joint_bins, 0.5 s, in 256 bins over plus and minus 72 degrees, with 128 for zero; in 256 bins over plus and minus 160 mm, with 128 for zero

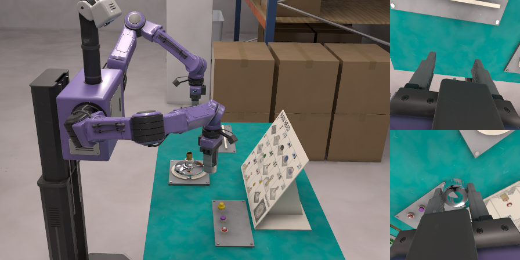R joints 112 37 68 102 -47 -94 -68, 491 -126 124, 0 -1 -100, 39 92 0, 43. L joints 169 45 5 121 -33 -73 49, 418 326 157, 0 0 -100, 0 -100 0, 66. Torso joints 716. Base. Camera 473 -1591 937, -3 91 -42, 100 4 2

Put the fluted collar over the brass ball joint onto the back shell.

115 106 148 129 127 117 61 90 128 128 128 128 128 128 128 180 128 128 128 128
